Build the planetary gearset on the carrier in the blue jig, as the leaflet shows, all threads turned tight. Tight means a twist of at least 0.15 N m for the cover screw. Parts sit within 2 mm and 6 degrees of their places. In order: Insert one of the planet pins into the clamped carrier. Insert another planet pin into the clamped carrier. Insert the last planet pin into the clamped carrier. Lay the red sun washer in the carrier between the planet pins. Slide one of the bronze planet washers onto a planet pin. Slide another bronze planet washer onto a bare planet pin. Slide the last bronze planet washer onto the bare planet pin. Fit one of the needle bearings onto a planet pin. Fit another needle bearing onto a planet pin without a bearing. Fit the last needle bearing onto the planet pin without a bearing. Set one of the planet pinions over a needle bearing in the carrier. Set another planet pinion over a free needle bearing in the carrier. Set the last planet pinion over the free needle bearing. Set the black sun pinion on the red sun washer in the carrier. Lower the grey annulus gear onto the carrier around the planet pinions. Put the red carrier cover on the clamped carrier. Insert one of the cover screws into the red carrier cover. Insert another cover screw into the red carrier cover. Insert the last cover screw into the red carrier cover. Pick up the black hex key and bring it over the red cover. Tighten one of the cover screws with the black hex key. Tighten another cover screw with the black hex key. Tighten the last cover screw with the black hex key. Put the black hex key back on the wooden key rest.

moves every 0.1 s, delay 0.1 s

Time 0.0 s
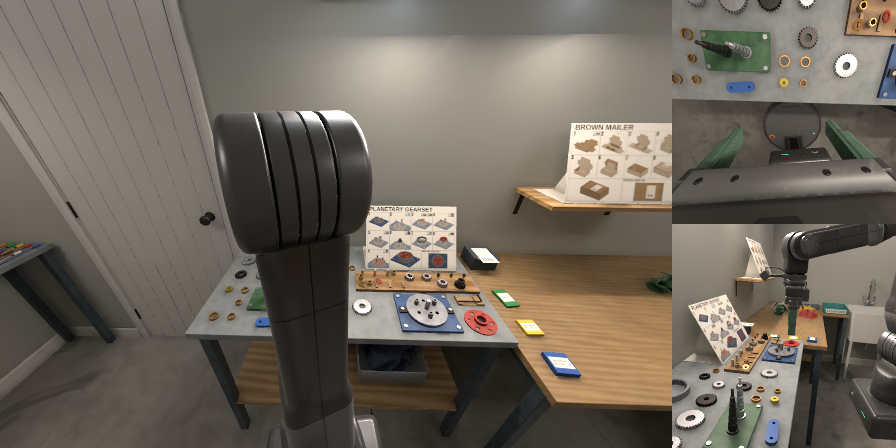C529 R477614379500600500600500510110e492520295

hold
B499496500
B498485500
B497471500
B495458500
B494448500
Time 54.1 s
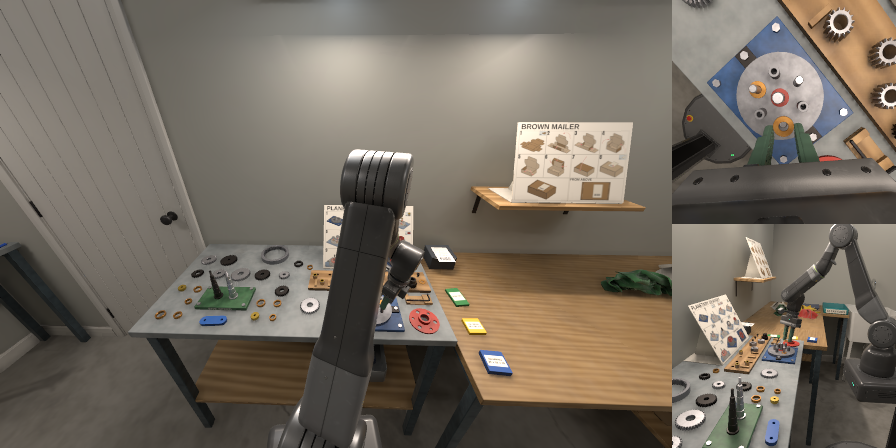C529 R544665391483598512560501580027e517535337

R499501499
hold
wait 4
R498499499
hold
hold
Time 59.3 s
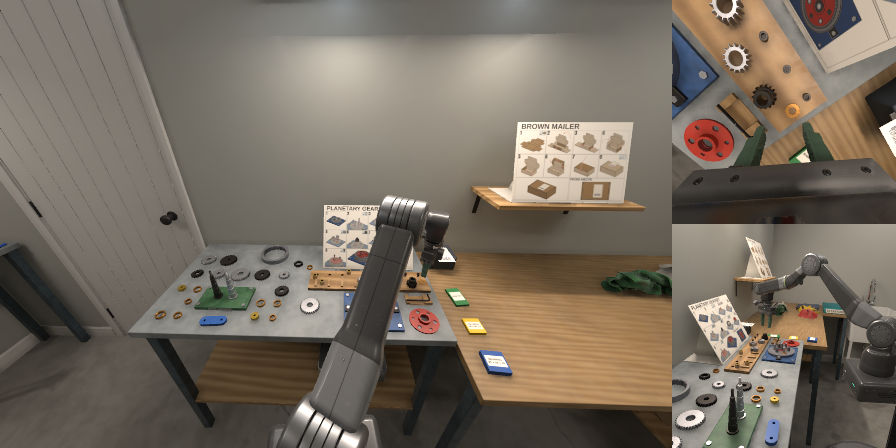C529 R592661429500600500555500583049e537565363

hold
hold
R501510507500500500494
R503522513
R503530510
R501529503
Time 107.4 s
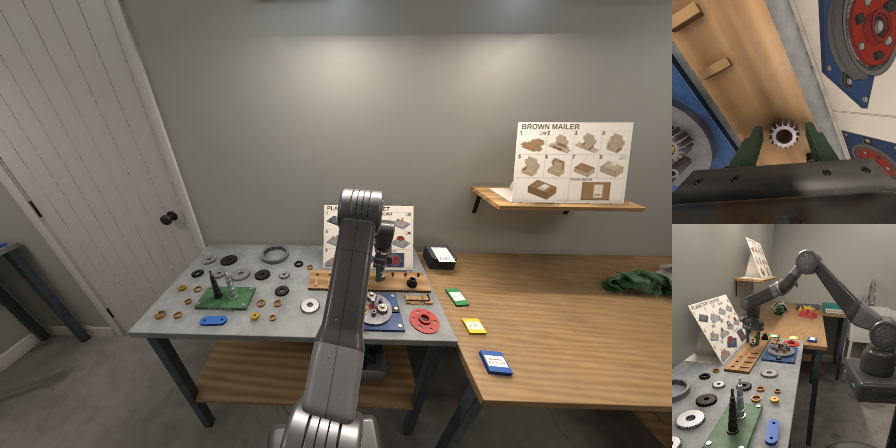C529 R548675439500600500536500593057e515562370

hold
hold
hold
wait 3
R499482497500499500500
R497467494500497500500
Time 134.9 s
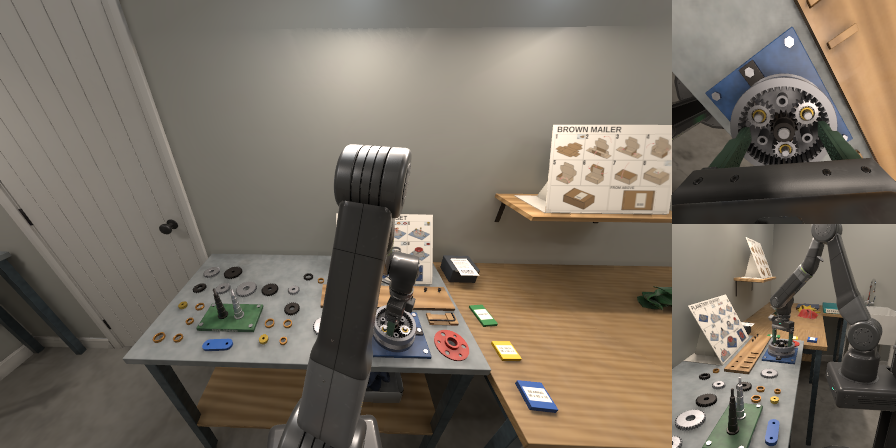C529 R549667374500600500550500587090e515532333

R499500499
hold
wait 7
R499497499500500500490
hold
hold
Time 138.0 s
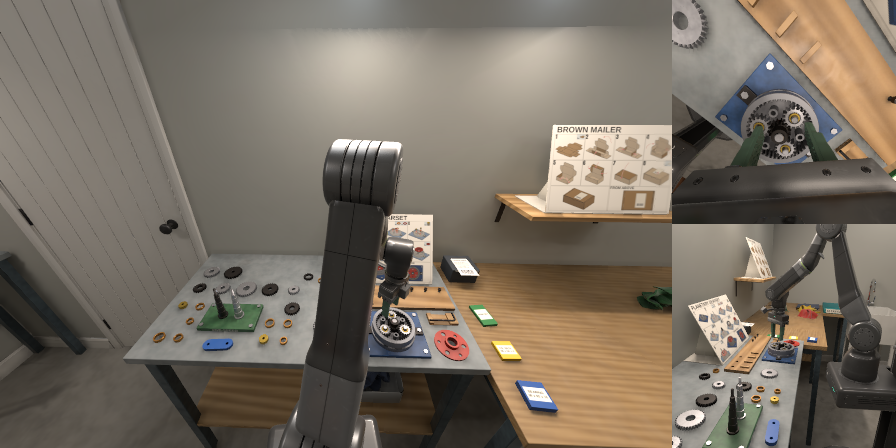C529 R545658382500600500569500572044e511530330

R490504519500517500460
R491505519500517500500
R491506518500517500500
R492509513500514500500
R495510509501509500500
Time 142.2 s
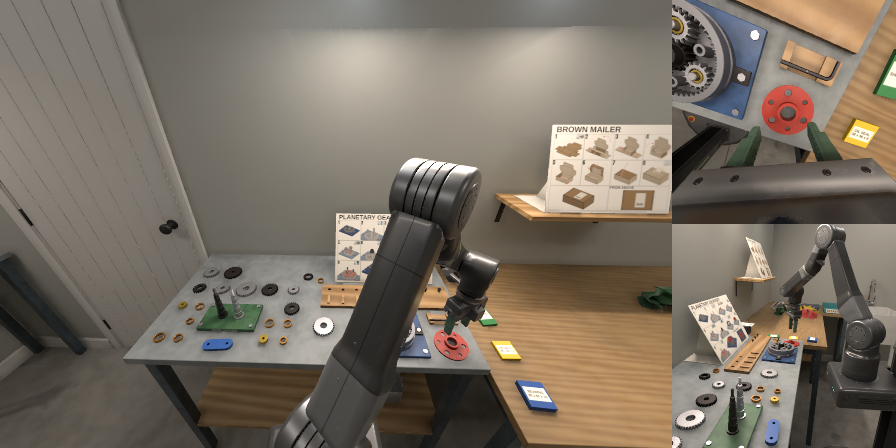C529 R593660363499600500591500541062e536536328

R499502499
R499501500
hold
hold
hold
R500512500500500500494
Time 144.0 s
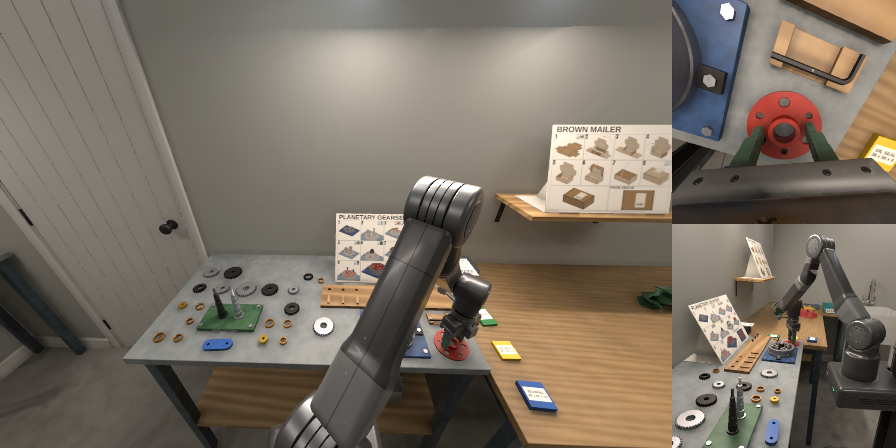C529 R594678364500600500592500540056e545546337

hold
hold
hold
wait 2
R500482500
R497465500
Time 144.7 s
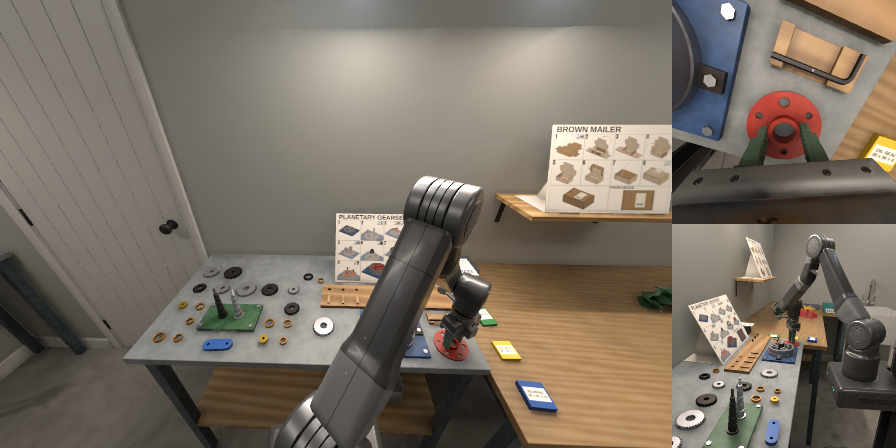C529 R594678364499600500592501540042e545546337

R485457502500503499500
R471460505500506500500
R459471509500509500500
R451483511500511500500
R447489511500511500500
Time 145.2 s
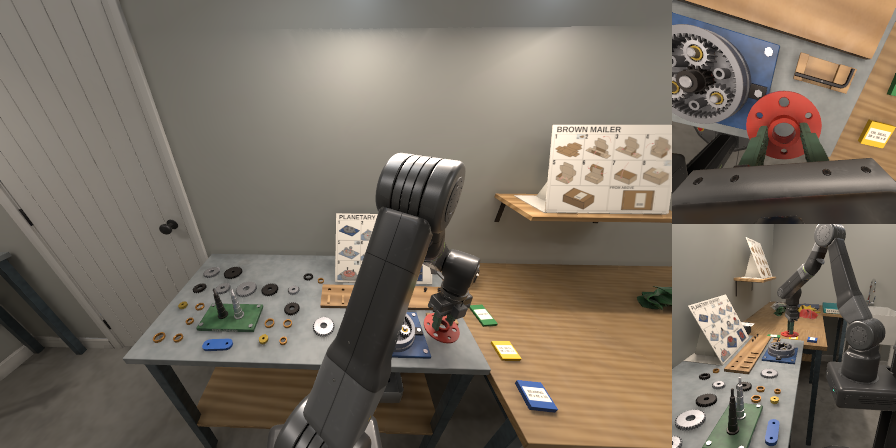C529 R578659368501600500596500528042e527533328

R447489511500511501500
R447489511500511501500
R449491510500511500500
R461502508500508500500
R475513505501505500500
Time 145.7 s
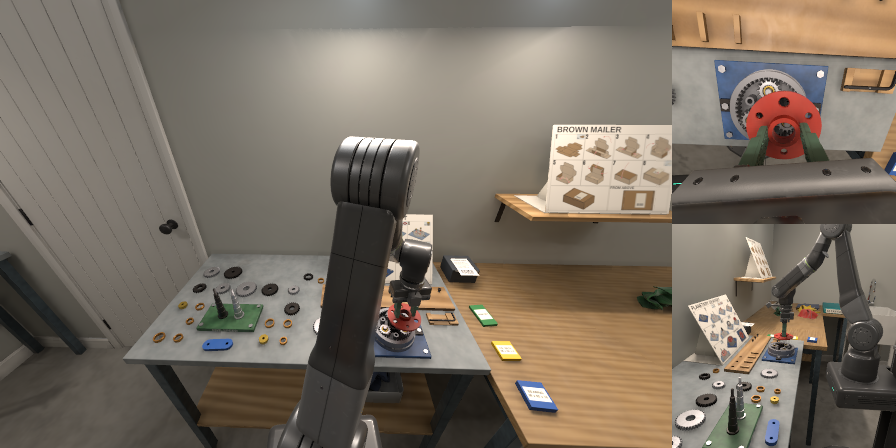C529 R553655373501600499599499510042e514528325

R489513502500503501500
R497506500
R499502499
R499500499
hold
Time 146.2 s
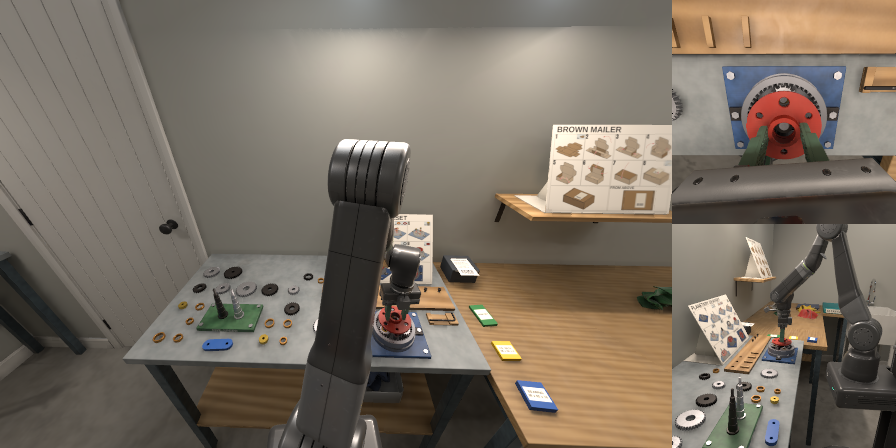C529 R549661374500600499600500506042e513530329

hold
R500499499
R500501499501500499500
R499503499
R499503499
R500504499
R500504499
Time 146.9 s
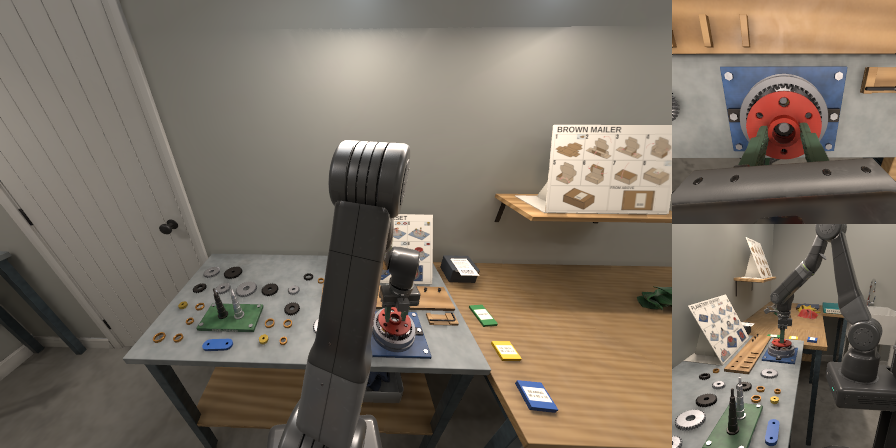C529 R549662374501600500600499506042e513530330

R499504499
R499504499
R499504499
R499502499
R499500499
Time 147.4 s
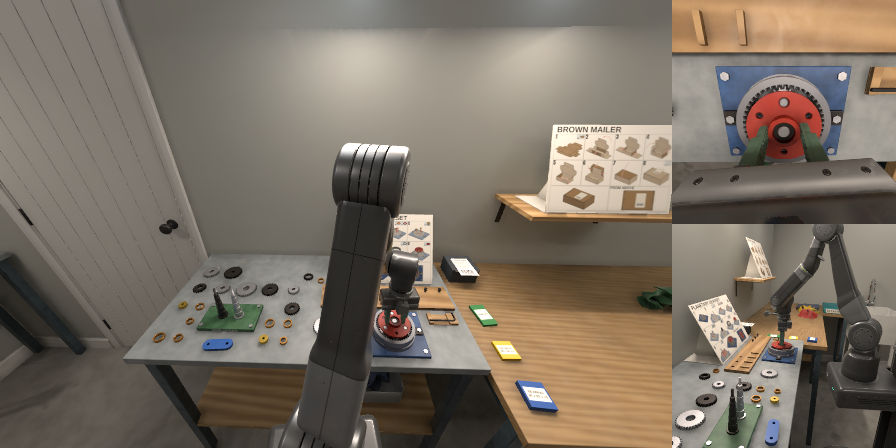C529 R549666374501600500600499506042e514532332

hold
hold
R500500499500500500510
R500500499500500500509
hold
hold
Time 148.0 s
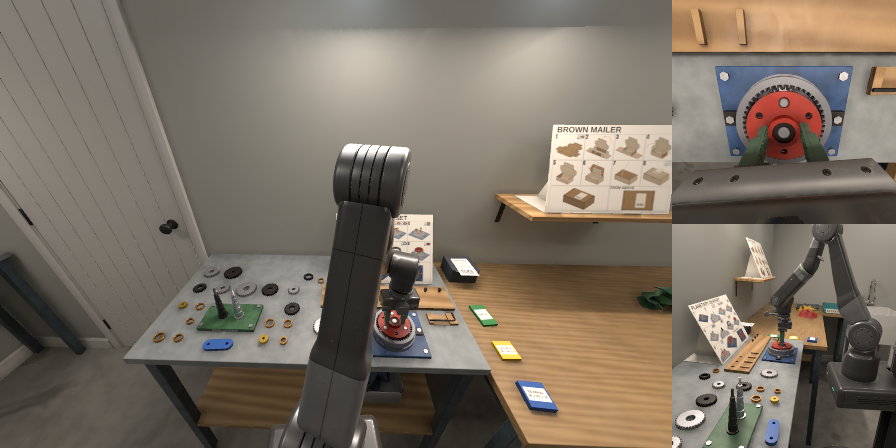C529 R549666374500600500600500506042e514532333

hold
hold
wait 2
R502484504
R506472510500500500478
R514481523
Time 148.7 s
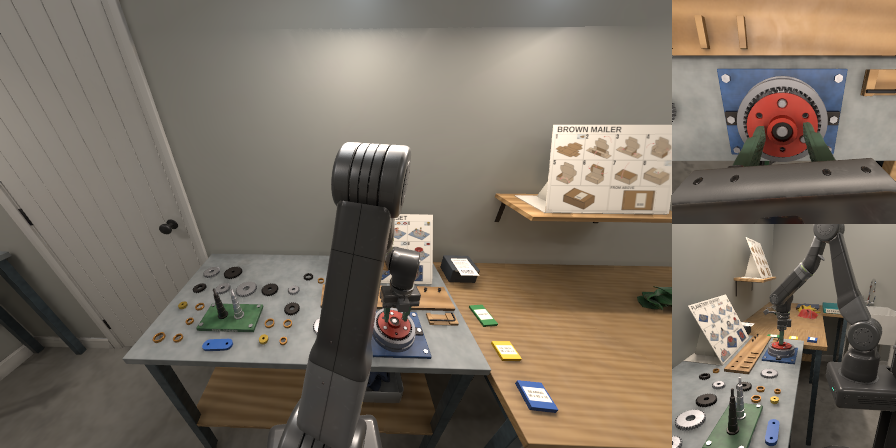C529 R550662375500600500600500506051e514531331

R523498537
R528507544
R528509544
R527510543501501500500
R527510543
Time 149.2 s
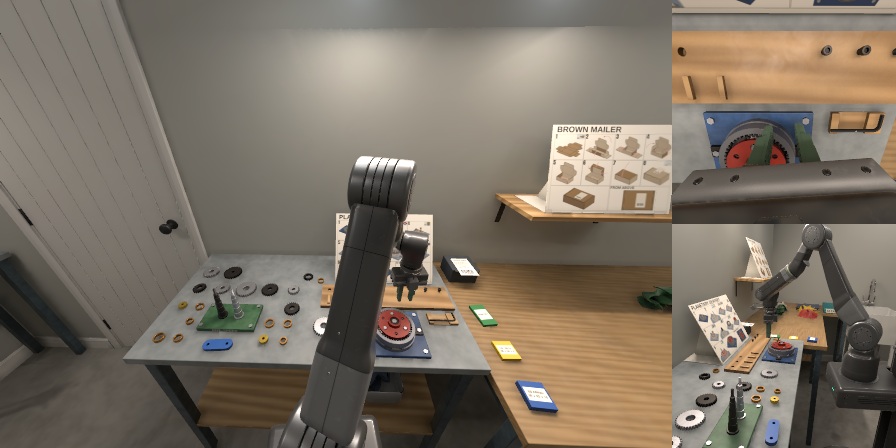C529 R563662397500600499600500506029e520538342

R528509543
R527510541
R521512533501501499500
R514513523
R507509511
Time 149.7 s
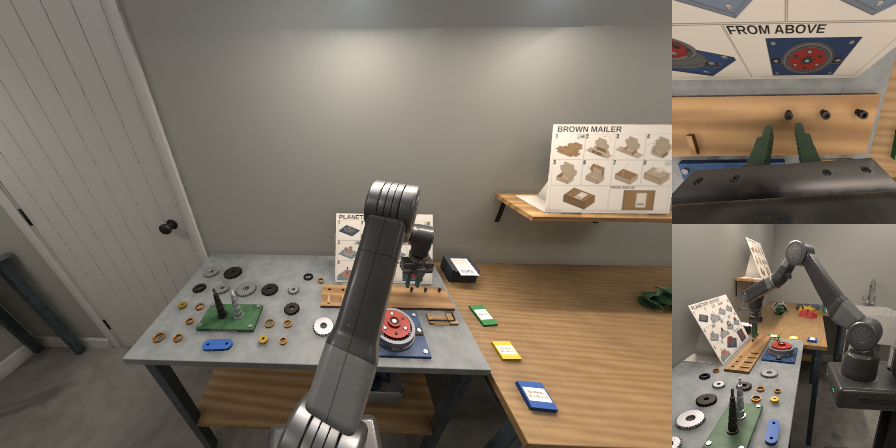C529 R576669418500600500600500505029e529554357

R502505503
hold
R498501499
hold
hold
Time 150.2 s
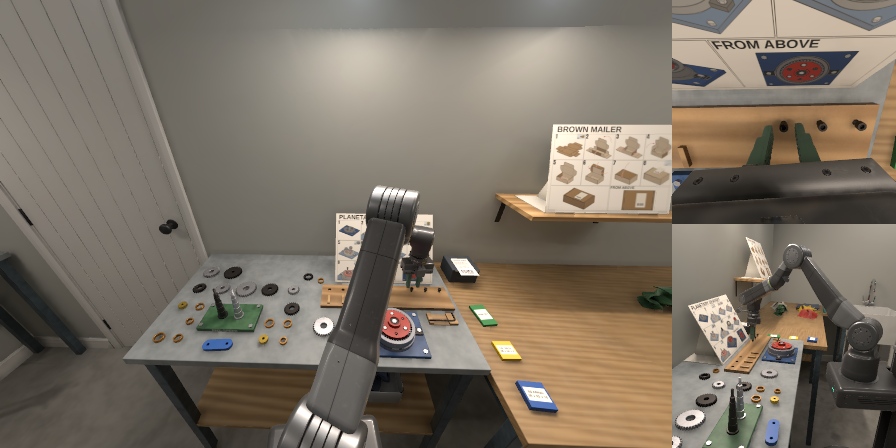C529 R578671420500600500600500505029e531558360

hold
R500505498
R500511498
R499509498
R499502499500500500500
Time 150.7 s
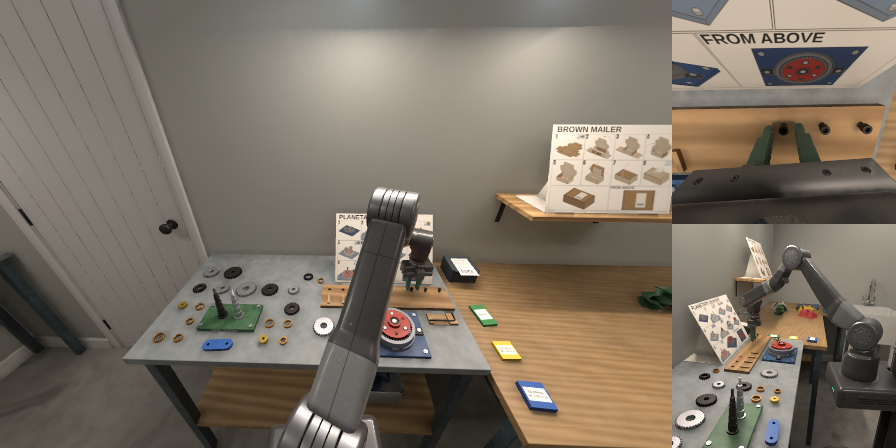C529 R578674420500600500600500505029e532559361

hold
hold
R499499499500500500478
hold
hold
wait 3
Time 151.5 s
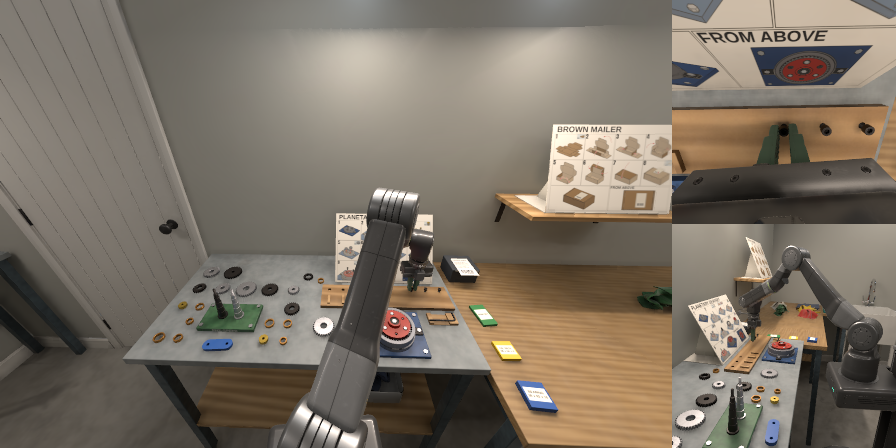C529 R578675419500600500600500505012e532560362

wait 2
R499483499
R498468497
R493462487
R487466476
R481476465
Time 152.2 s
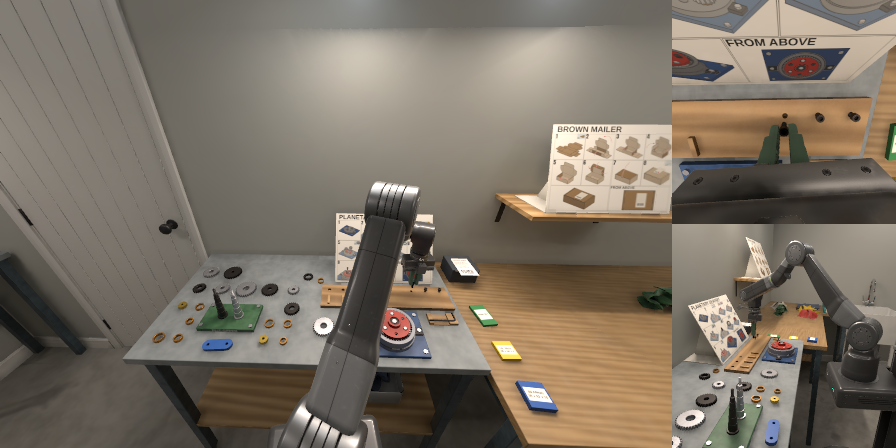C529 R577664417500600500600500505012e529553356

R477487458
R476492455
R476492455
R476492455
R475492455
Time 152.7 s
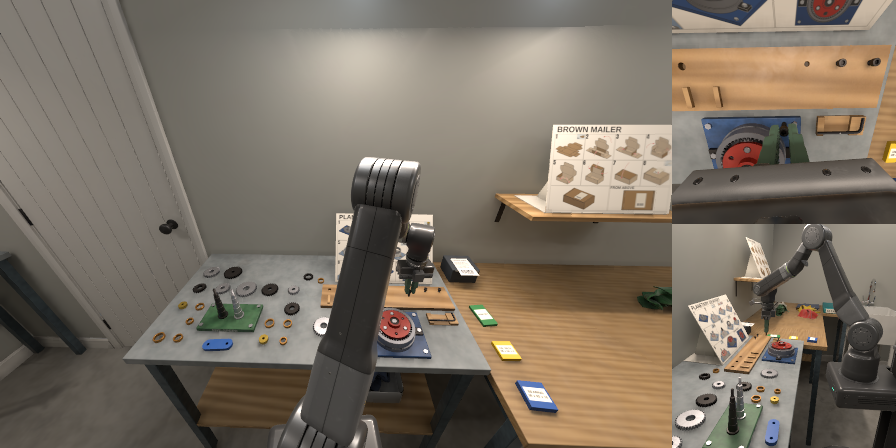C529 R565656396500600500600500505012e521537340

R475492455
R476492456
R477495457
R479501461
R486512474
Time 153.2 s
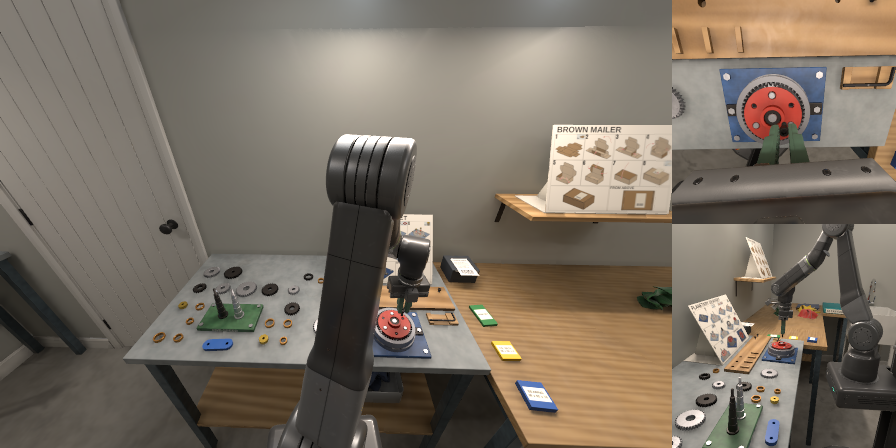C529 R552653372500600500600500505012e512527322

R493520487
R498516496
R499508500
R499503500
hold
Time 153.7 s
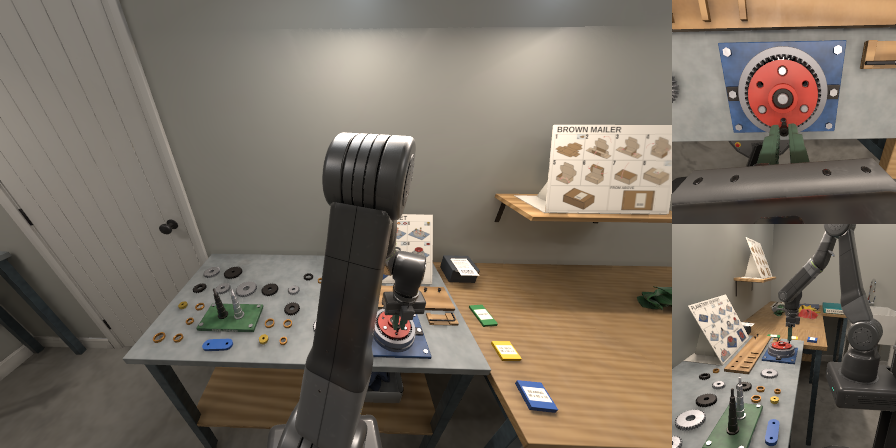C529 R549659364500600500600500505012e512527322

R500500499
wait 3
R499500499
R499502499
R499503500
R499504500
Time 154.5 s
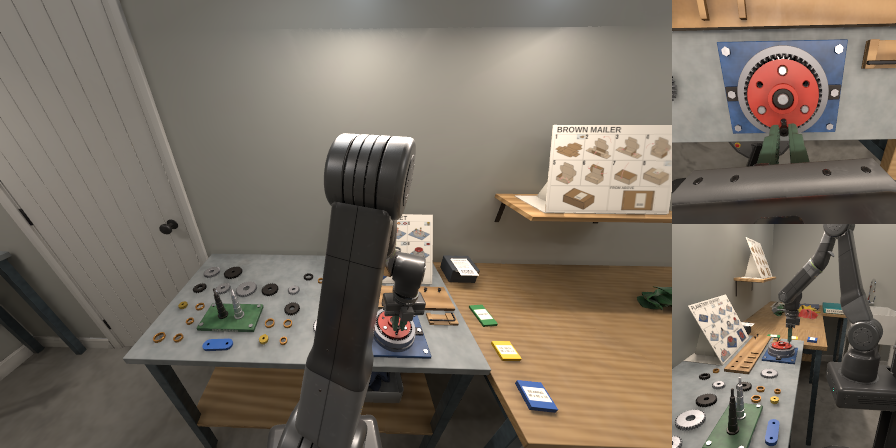C529 R549660364500600500600500505012e512527323

R499505499
R499505499
R499505500
R499505500
R500505499
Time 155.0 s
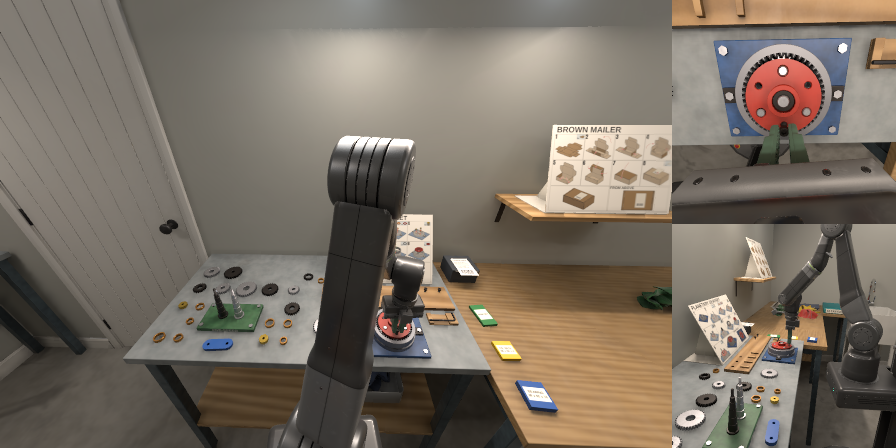C529 R548664365500600500600500505012e513528326

R500505499
hold
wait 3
R500500500
hold
hold
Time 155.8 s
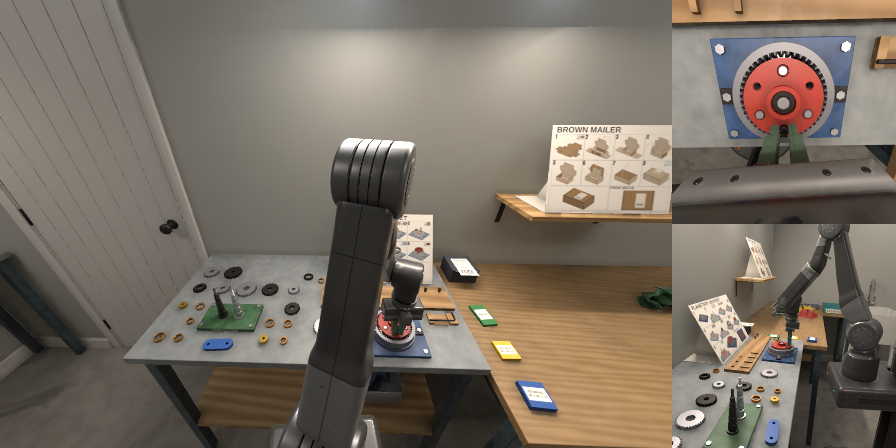C529 R548665364500600500600500505012e514529327

R500500500500500500510
hold
hold
hold
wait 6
R503484504
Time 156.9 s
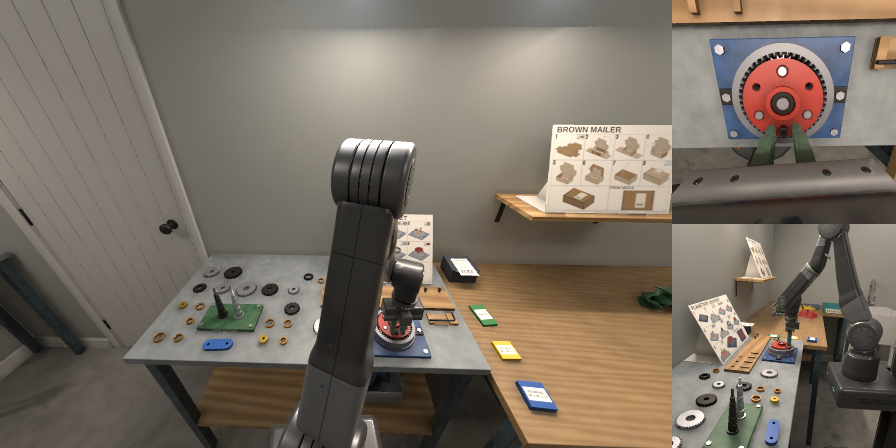C529 R549665365500600500600500505022e514529327

R508471511500500500507
R519480524500501500500
R529497537
R534506543500502500500
R534508543
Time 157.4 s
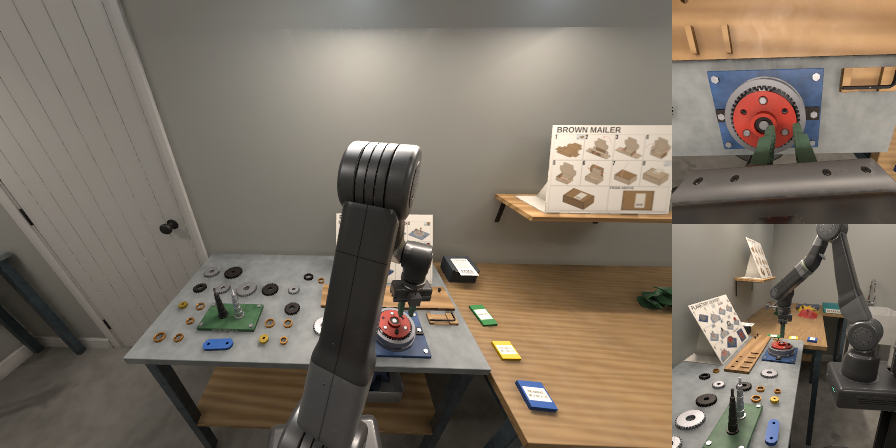C529 R559658377500600500600500503029e516530329

R534508542
R533508542500502499500
R533508542
R533508542501502500500
R533508542
